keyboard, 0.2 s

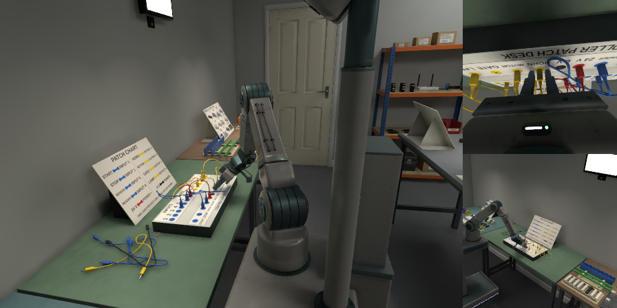R -97 569 1201, -66 73 16, -23 1 -97, 21. Base. Camera 639, -1 32 95, 100 5 0

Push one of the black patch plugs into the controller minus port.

> r1 s1
